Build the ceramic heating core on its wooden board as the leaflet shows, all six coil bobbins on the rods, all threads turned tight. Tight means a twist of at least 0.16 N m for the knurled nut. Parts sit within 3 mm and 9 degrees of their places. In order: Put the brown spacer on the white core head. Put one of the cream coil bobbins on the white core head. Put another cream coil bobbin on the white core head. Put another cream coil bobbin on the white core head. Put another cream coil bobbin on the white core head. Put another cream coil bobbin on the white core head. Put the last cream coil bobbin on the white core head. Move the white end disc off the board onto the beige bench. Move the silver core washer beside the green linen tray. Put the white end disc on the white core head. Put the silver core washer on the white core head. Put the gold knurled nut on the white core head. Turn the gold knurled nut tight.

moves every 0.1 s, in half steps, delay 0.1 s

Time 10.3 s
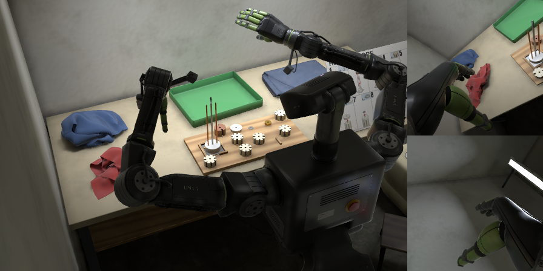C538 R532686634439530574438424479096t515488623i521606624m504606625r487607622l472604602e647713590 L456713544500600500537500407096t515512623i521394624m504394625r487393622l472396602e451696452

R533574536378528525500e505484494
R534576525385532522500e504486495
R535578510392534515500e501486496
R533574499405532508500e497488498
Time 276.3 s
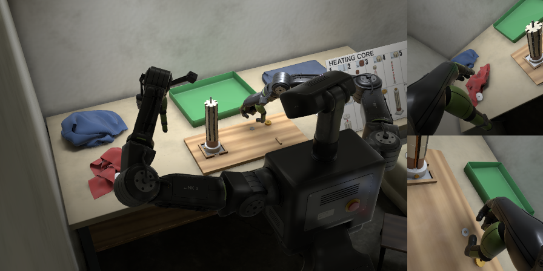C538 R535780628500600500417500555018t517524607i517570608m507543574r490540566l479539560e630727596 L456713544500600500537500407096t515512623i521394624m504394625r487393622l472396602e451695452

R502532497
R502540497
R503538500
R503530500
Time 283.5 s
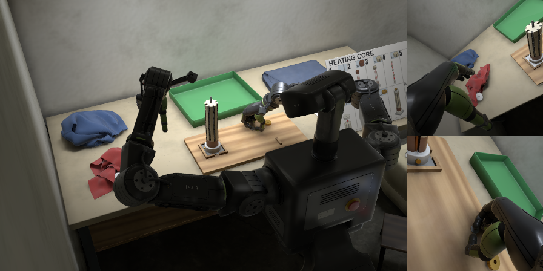C538 R535791628500600500417500555006t517526606i519552607m507543574r490540566l479539559e629733596 L456713544500600500537500407096t515512623i521394624m504394625r487393622l472396602e451695452

Rt500505500l500500501
Rt500505500
Rt500505500
Rt500505500
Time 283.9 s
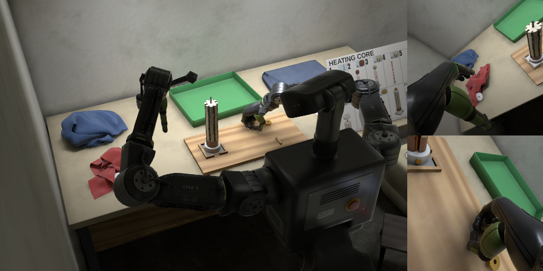C538 R535791628500600500417500555000t517533607i519551608m506543574r490540566l479539560e629733596 L456713544500600500537500407096t515512623i521394624m504394625r487393622l472396602e451695452

Rt500505500
Rt500505500
Rt500505500
Rt500505500
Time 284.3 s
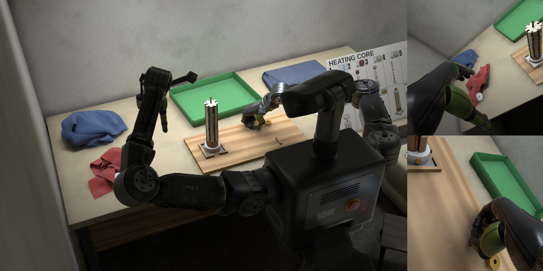C538 R535791628500600500417500555000t517539607i519552608m506543574r490540566l478539560e629733596 L456713544500600500537500407096t515512623i521394624m504394625r487393622l472396602e451695452

Rt500501499i500498499l500500499
Rt501502498i501497498m500500498r500500498l500500498
R503492500t500500498i500498498
R503478500t500494500i499507500m500500499r500500499l501500499
R504466498t500488500i498516500m500500501r500500501l501500501
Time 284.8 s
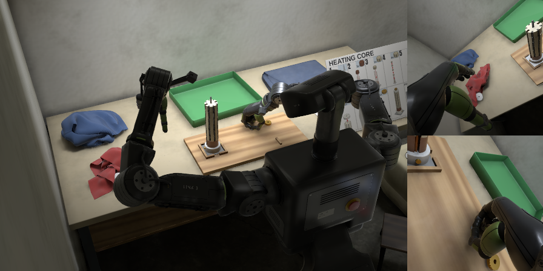C538 R535790629500600500417500555000t517539606i519551607m506543572r490540564l478539558e629732596 L456713544500600500537500407096t515512623i521394624m504394625r487393622l472396602e451695452

R502462497t500486501i498517500m500500502
R501462498t500489501i499513500l500500501
R503466500i499506500
R503476500t500498499
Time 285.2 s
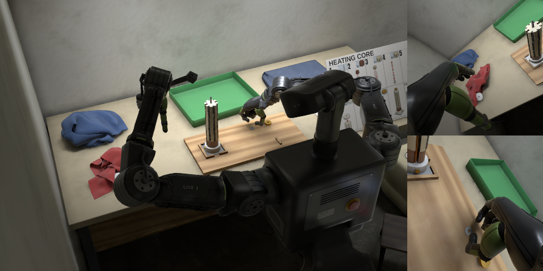C538 R535784628500600500417500555015t517526607i517568607m506543574r490540565l479539559e630730596 L456713543500600500537500407096t515512623i521394624m504394625r487393622l472396602e451695452

R503486500t500499499r500500501
Re497492500
hold
hold
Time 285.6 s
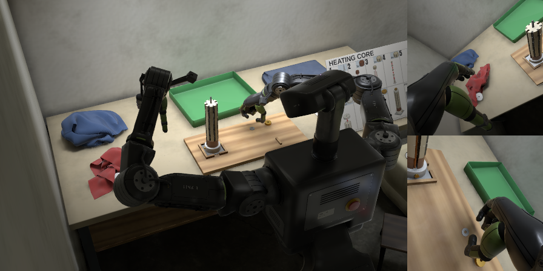C538 R535780629500600500417500555018t517524606i517570608m506543574r491540566l479539559e630728596 L456713544500600500537500407096t515512623i521394624m504394625r487393622l472396602e451695452

hold
R502516497
R502532497
R504542498
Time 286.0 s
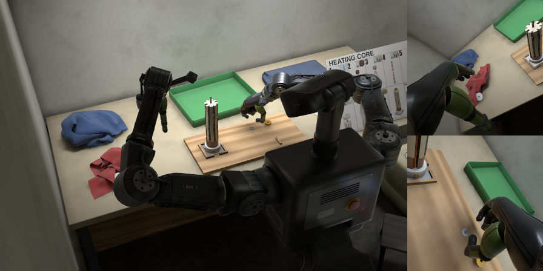C538 R535782628500600500417500555018t517524606i517570608m506543574r491540566l479539559e629728596 L456713544500600500537500407096t515512623i521394624m504394625r487393622l472396602e451695452

R503538500
R503530500
R503518500
hold
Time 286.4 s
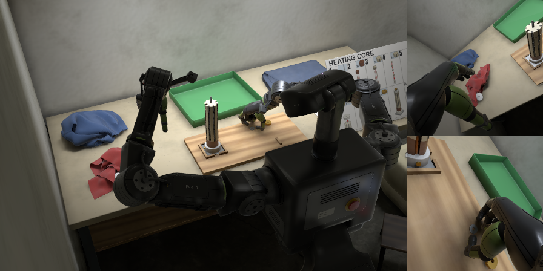C538 R535791628500600500417500555018t517524606i517570608m506543574r491540566l479539559e629733596 L456713544500600500537500407096t515512623i521394624m504394625r487393622l472396602e451695452

R503500500
hold
hold
Rt500505500i500495500
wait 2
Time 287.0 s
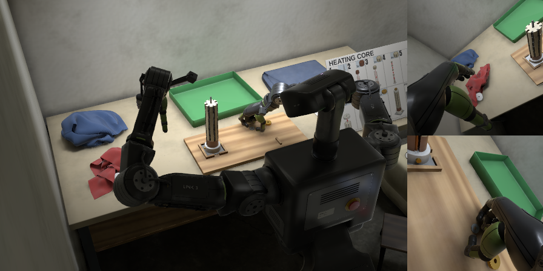C538 R535792628500600500417500555017t517524606i517570608m506543574r491540566l479539559e629733596 L456713544500600500537500407096t515512623i521394624m504394625r487393622l472396602e451695452

Ri500495500
Rt500501500i500495500
Rt500497500i501495500
Rt500496500i501495500
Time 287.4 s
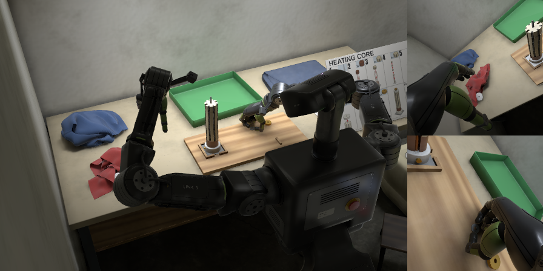C538 R535791628500600500417500555009t517529606i518563608m506543574r491540566l479539559e629733596 L456713544500600500537500407096t515512623i521394624m504394625r487393622l472396602e451695452

Ri501495500
Ri501495500
Ri500495500
Ri500495500
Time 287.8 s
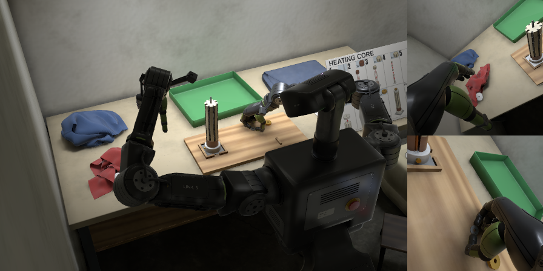C538 R535791628500600500417500555010t517525606i519557608m506543574r491540566l479539559e629733596 L456713544500600500537500407096t515512623i521394624m504394625r487393622l472396602e451695452

Ri500495500
Rt500502500i500499499r500500499
Rt500504499i501498498m500500498r500500497l500500498
Rt500505499i500497498m500500497l501500497
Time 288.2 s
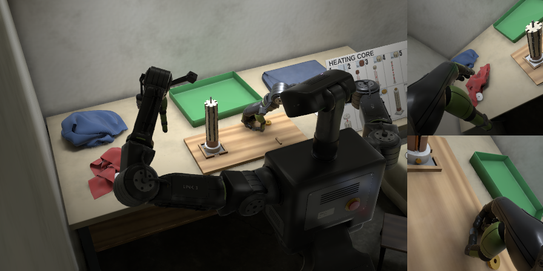C538 R535791628500600500417500555007t517526606i519553608m506543574r491540566l479539559e629733596 L456713544500600500537500407096t515512623i521394624m504394625r487393622l472396602e451695452

Rt500504499i500497499m500500497r500500497
Rt500504501i500499501m500500502r499500502l500500502
Rt500504501
Rt500504501
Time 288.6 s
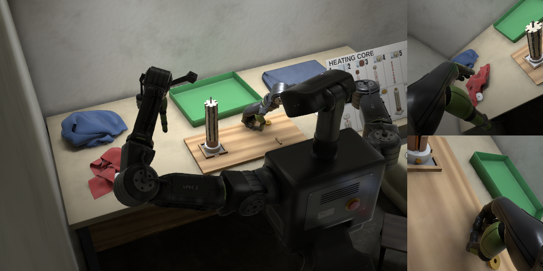C538 R535791628500600500417500555000t517532606i519551607m506543572r490540564l479539558e629733596 L456713544500600500537500407096t515512623i521394624m504394625r487393622l472396602e451695452

Rt500505500m500501501
Rt500505500
Rt500505500
Rt500505500
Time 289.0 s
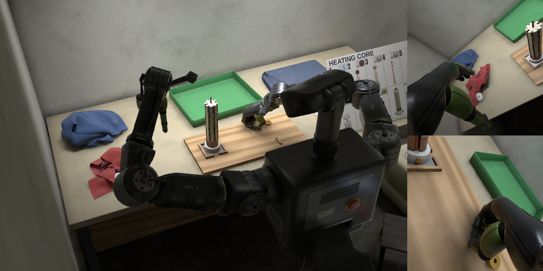C538 R535791628500600500417500555000t517537607i519551608m506543574r490540566l479539560e629733596 L456713544500600500537500407096t515512623i521394624m504394625r487393622l472396602e451695452

Rt500505500
Rt500500499
R503492500t500498500i500501500
R503480500t500492500i499507500
